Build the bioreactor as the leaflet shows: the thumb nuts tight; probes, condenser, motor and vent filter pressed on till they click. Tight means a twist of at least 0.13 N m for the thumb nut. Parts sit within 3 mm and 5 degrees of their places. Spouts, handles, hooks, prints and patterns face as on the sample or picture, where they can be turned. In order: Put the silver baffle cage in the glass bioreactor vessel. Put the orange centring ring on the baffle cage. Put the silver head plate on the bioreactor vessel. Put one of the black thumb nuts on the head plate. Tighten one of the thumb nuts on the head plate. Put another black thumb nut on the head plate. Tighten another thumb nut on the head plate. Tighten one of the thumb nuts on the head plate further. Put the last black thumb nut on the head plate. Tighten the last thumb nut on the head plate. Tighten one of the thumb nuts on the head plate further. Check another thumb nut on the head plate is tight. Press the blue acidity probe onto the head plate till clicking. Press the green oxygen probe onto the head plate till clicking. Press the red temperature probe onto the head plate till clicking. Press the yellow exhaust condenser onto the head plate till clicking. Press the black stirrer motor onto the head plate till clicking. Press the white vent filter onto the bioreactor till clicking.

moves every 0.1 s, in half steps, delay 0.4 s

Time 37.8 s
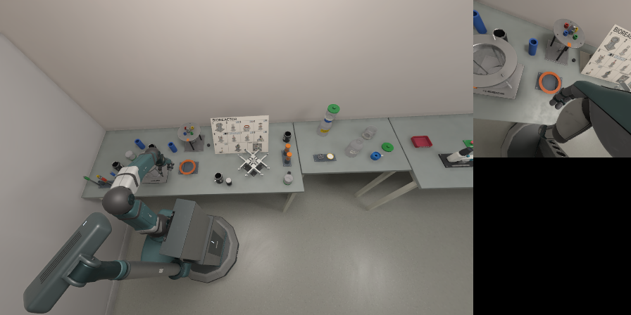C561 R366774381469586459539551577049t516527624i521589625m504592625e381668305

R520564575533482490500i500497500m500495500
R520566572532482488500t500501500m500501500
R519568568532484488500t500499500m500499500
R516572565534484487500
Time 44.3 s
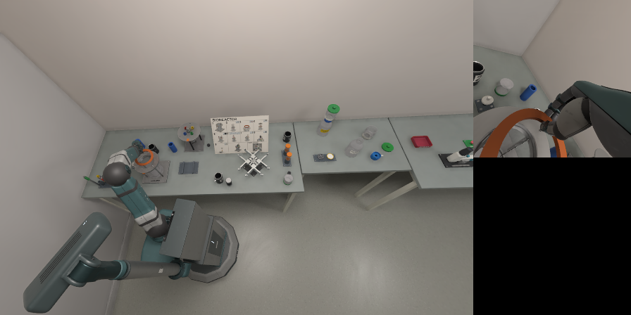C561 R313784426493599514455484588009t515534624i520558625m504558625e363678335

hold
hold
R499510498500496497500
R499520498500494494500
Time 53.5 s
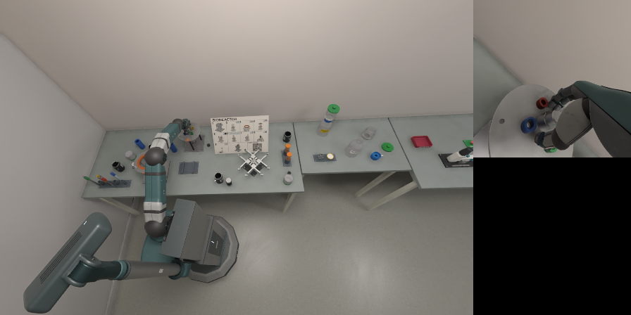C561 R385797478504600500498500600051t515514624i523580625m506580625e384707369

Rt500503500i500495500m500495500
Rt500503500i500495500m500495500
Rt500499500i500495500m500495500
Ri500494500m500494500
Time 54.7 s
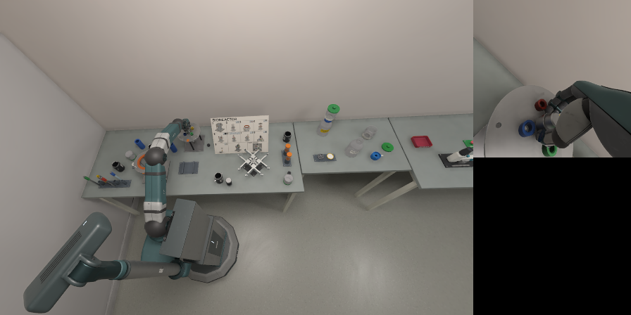C561 R385797478504600500498500600032t515518624i524565626m506563626e384707369

Ri500491499
Rt500505500i500497499m500497499
Rt500514498i498494497m499492497
Rt501523496i497491496m499489496
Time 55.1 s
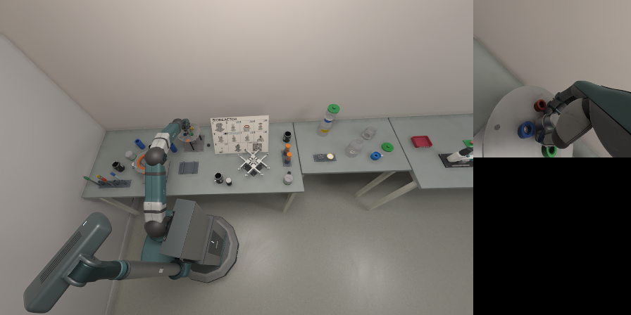C561 R385797478504600500498500600028t515516624i524561626m507558626e384707369

Rt502529493i497488495m499487494
Rm499488494
Ri498487495m499487494
Rm498487494
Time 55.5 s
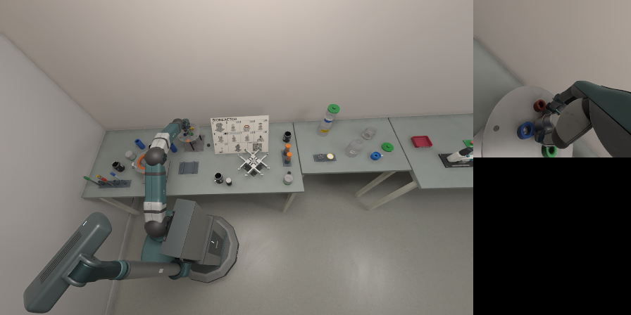C561 R385797478504600500498500600026t515516625i525556626m507558626e384707369

hold
hold
R500494500
R500484500
R500470500
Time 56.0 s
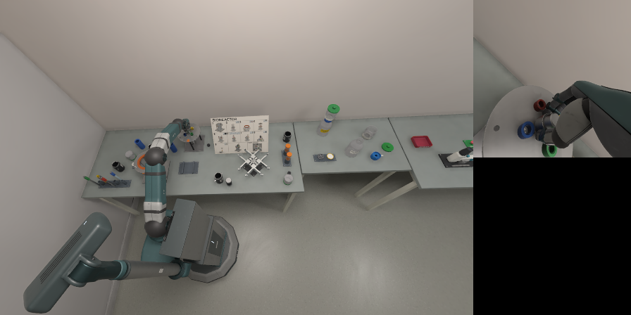C561 R385797478504600500498500600023t516518624i525556626m507556626e384707369

R500456500
R500440500
R500424500
R500410500
R499400498
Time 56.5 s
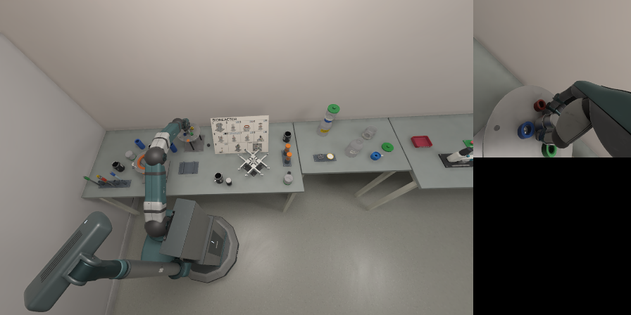C561 R385795478504600499498501600023t516518625i525556626m506556626e384706368

R500396497
R502392499
R502396499
R500402497
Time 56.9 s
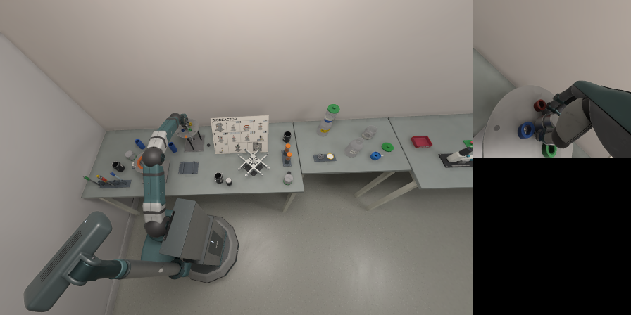C561 R385782478504600500498500600023t516518625i525556626m506556626e384701365

R499414498
R499428498
R500446497
R502458499
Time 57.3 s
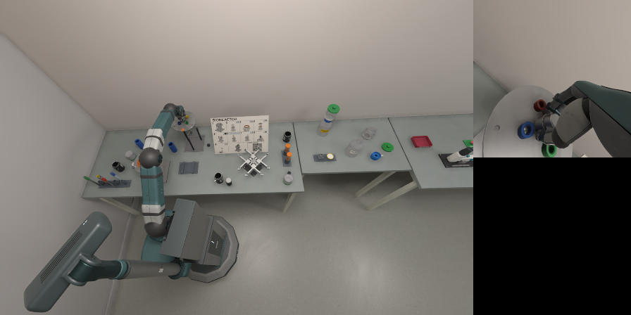C561 R385761478504600500498500600023t516518625i525556626m506556626e384696361

R502472499
hold
hold
hold
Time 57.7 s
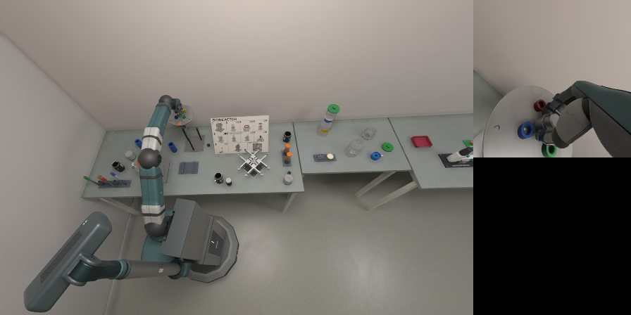C561 R385748478504600500498500600023t516518625i525556626m506556626e384695360

hold
R499492496
hold
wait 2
B501500500
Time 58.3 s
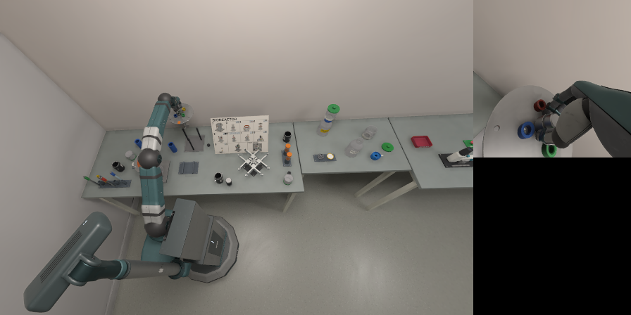C561 R385744478504600500498500600023t516518625i525556626m506556626e384696361

B507500501
B518500503
B531500506
B543500509
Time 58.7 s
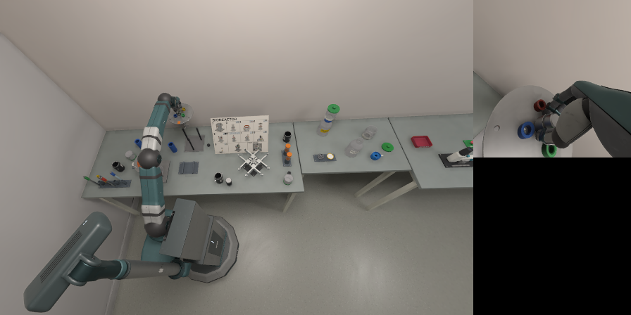C561 R385744478504600500498500600023t516518625i525556626m506556626e384695360

B553501511
B560501511
B564501511
R500494497 B566501511
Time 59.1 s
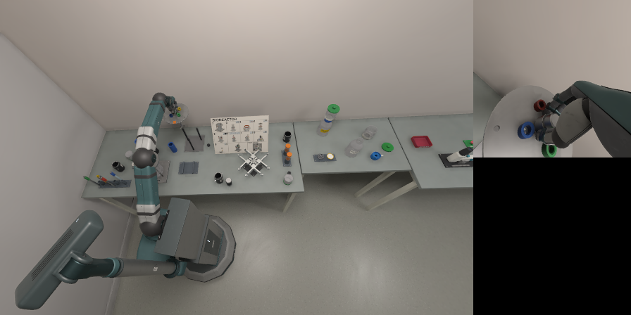C561 R374744479504600500497500600023t516518625i525556626m506556626e377695361

B566501512
B563501510
B557500509
B550500508
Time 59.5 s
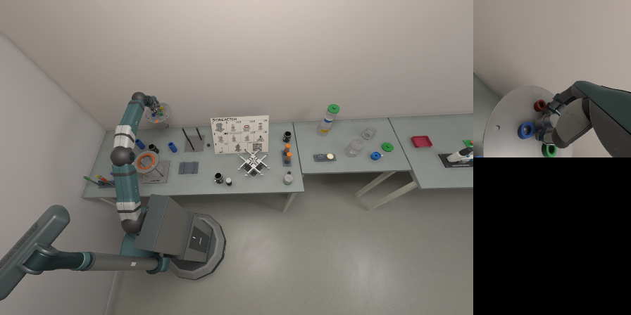C561 R342744482504600500494500600023t516518625i525556626m506556626e350695364

B540500508
B528500507
B516500504
hold
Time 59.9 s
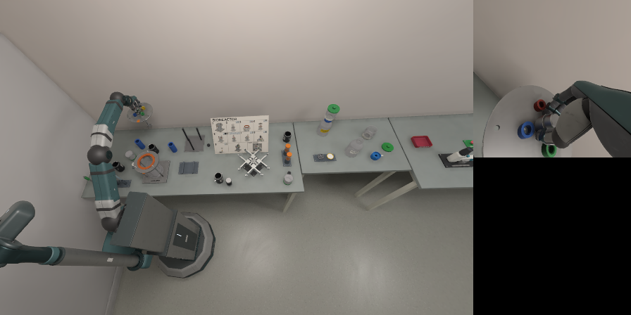C561 R314744484504600500491500600023t516518625i525556626m506556626e322695367

hold
hold
hold
hold
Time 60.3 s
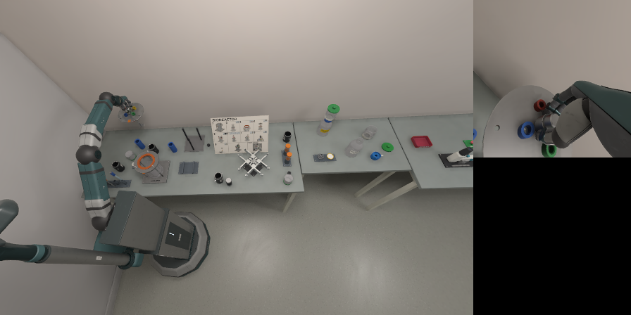C561 R298744485504600500489500599023t516518625i525556626m506556626e308695368

R500480494
R505464488t501526493i496488495m500488494
R509454471
R512454453500502500500t501525494m499489494
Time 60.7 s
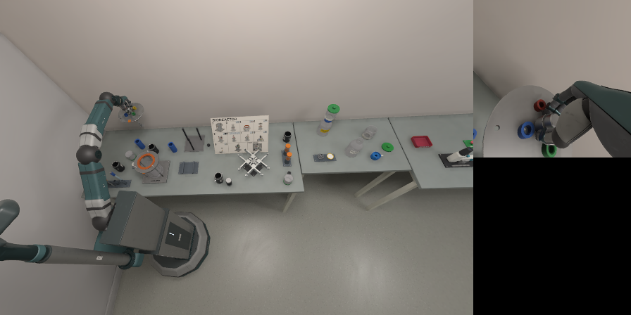C561 R298744485504600500489500599023t516518625i525556626m506556626e308695368

R518456429m498489495
R522462412499502498500i498488496
R526474398497504500500t502524495
R528484394
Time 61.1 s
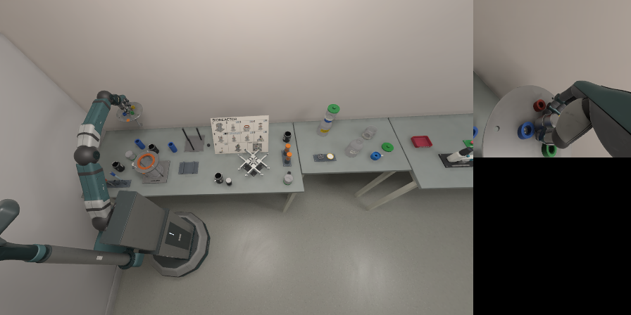C561 R299738481504600500490500599024t515518624i523556626m508557626e308693365

R529492396499504498500
R529498396499506498500
R529506396497506500500
R529512396497506500500
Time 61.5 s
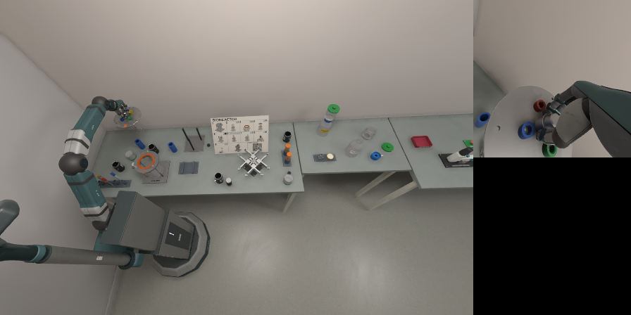C561 R304733463504600500492500600024t515518625i524557626m507557627e310679348

R531518397499506498500
R529526401499506498500
R525538410497506500500
R521550424497506500500
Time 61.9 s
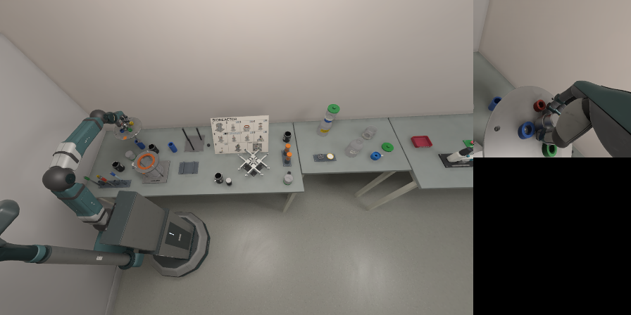C561 R310735441505600500496500600024t515518625i524557626m507557627e311670327

R515562450
R509570474
R505584490
R503594497
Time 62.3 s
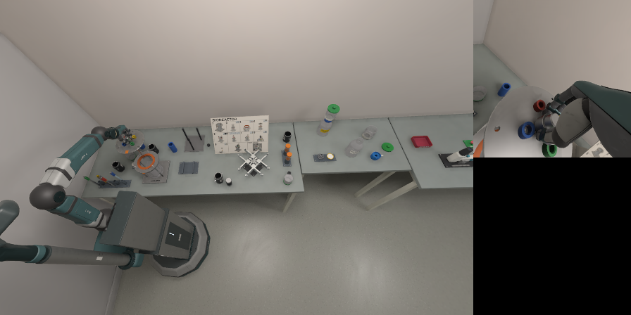C561 R315743421505600500500500600024t515518625i524557626m507557627e311667308

R502592499
R500586500500500500500
R500572500
R500558500
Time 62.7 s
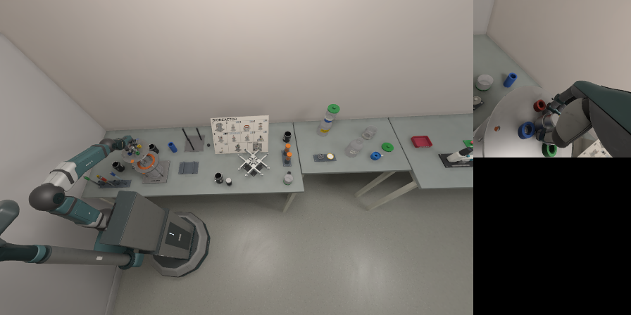C561 R317760416505600500501500600024t515518625i524557626m507557627e311667307

R500542497
R500528497
R500512500
R500500500
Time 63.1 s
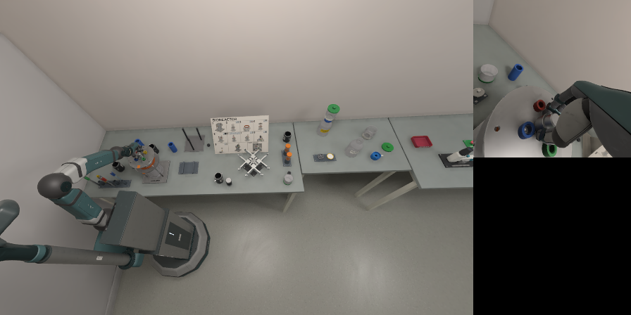C561 R317778416505600500501500600024t515518625i524557626m507557627e312669319

Rm499487494
hold
hold
hold
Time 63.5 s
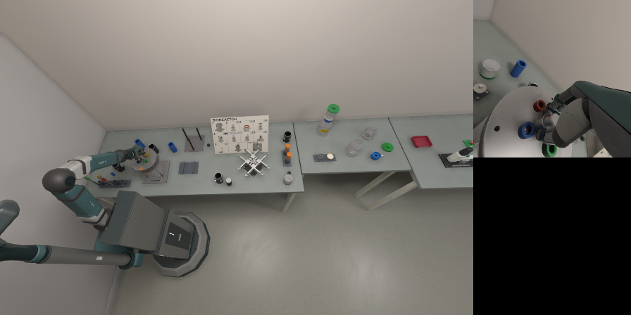C561 R317785416505600500501500600024t515519625i524557626m507557627e313670325

hold
R500492500
hold
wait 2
R502498499501502502500
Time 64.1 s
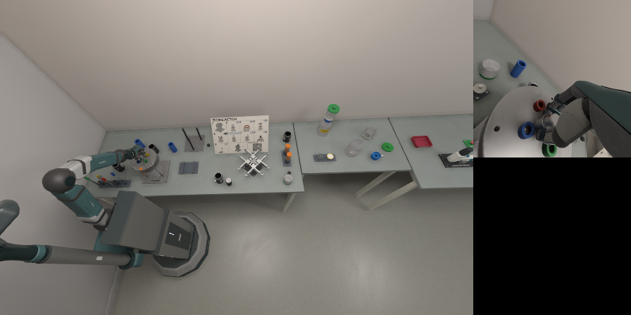C561 R317785416505600500501500600024t515518625i524557626m507557627e313670325

R503500497504504502500
R502502496504504502500
R502500496504504502500
R500502497
R502506499
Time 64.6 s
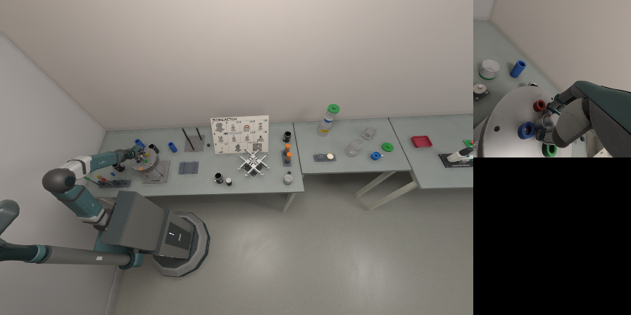C561 R317785416505600500502500600024t515518625i524557626m507557627e313670325

R500508500
R500506500
hold
R500496497t503523495m499487493
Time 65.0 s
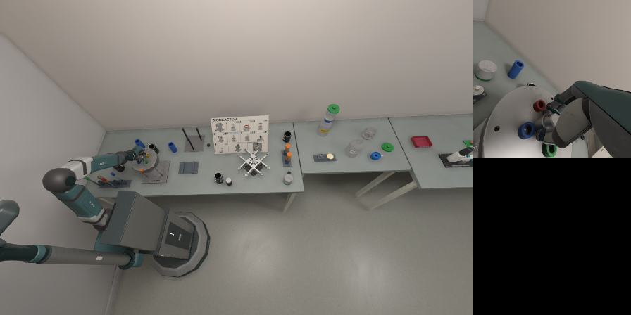C561 R317786416504600503504497600024t515518625i524557626m507557627e313670325

hold
hold
R500500500
R500504500499498498500
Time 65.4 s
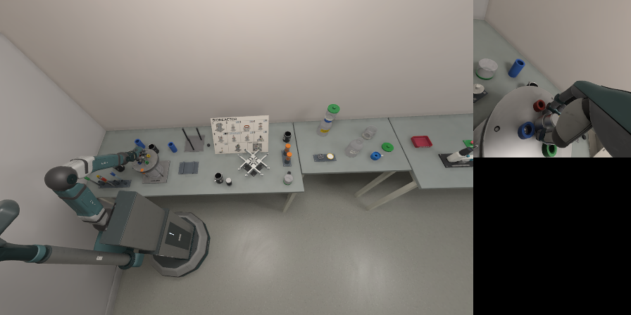C561 R317788416504600503504497600024t515518625i524557626m507557627e313670327

R500508500
R499508498
R499508498
R499506498500498500500
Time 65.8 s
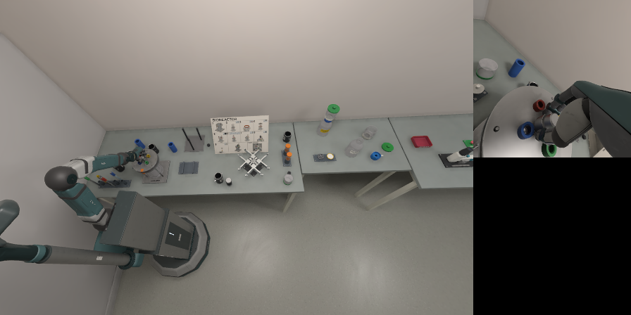C561 R317789416504600503504497600024t516518625i524557626m508557627e313671327

hold
hold
R500494500500500500500
hold
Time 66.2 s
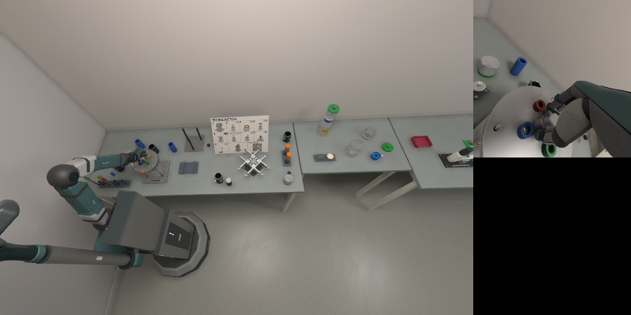C561 R317792416504600503503497600024t516518625i524557626m508557627e313671330

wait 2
R499500498t501520496i498490496m498490495
Rt500509499i499496499m499496498
Rt500499500i500501500m500501500
Rt500497500i499503500m501503500
Rt501495500i500505500m501504500
Rt500492499i501518499m500516498
Rt500496500i500516499m499518498
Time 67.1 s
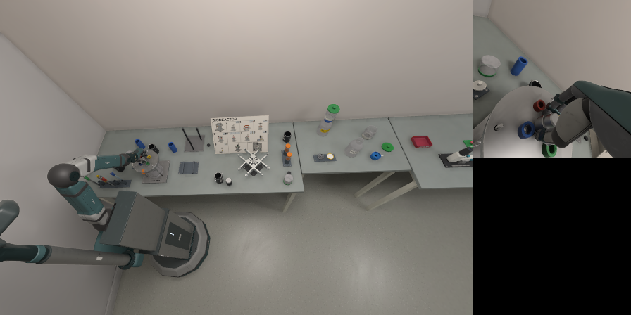C561 R317792416505600503503497600024t516518625i524556626m507557627e313671331

Rt499503500i500513499m499511499
Rt499509500i499503499m499503500
Rt499509500i500499500m499498500
Rt500506500i500498500
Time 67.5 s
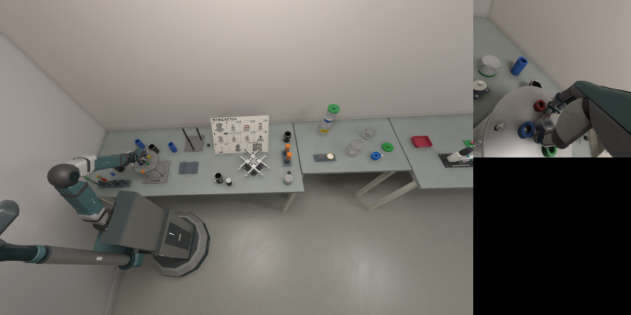C561 R317792416505600503503497600035t516513625i524563626m508563626e313671331

Rt500505500i500498500
R501498502t500506499m500498500
R501488502t501512498i499496500m500495499
R501474502t501518496i499493499m500492498
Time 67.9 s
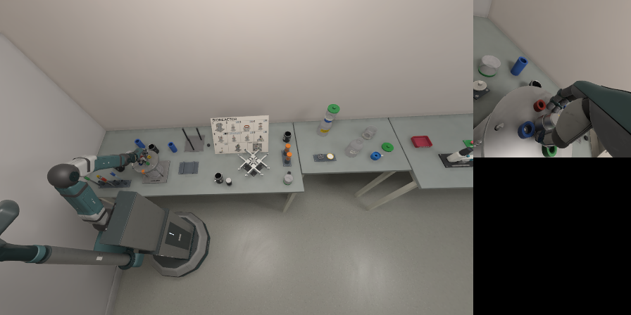C561 R317792416505600503503497600042t515517625i524574625m507574625e313671331

R501454502t501514497i499495499m500494498
R500436503t499500500i500503500m500503501
R500440503i501505501
R501456502t499495501
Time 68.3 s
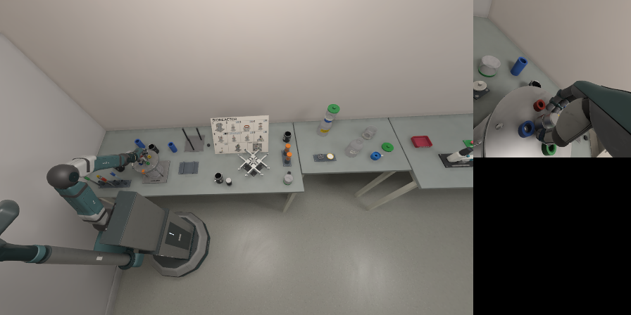C561 R317791415505600502503497600036t516520625i524571625m506571625e313671330

R500476500
Rt500499500m500501500
hold
hold
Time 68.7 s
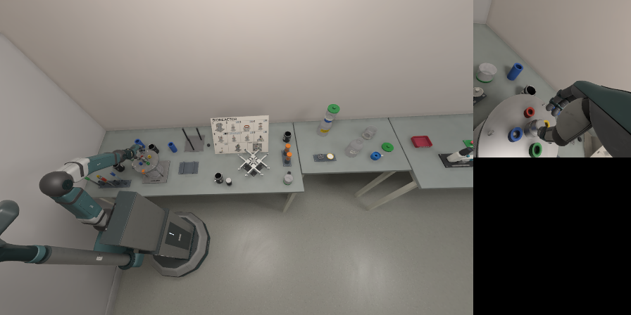C561 R317780416505600503503497600034t515523624i524572625m506571625e312669321

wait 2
Ri500501500
Rt500494501i499508501m499492496
Rt500483502i497520502m499481483
Rt500475500i496527500m499473464
Rt500474498i495524497m501480457
Rt500482497i494514496m501491471
